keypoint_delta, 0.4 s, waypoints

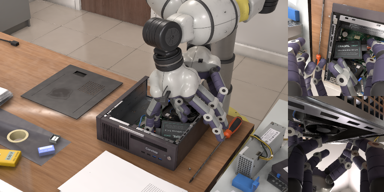R 187 819 1150, -7 50 -86, 100 5 -5, 50, tips 30 -38 235, 29 38 235, -29 38 235, -29 -37 234. L 154 855 1118, 27 96 -2, -90 26 35, 202, tips 30 116 235, 29 -115 234, -29 -115 235, -29 116 235. Camera 930, 1 55 84, 100 -2 0

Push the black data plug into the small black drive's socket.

R500500500495500501504500500t500500500i500500500m500500500r500500500 L500500501505500498496502499t500500500i500500500m500499500r500499500
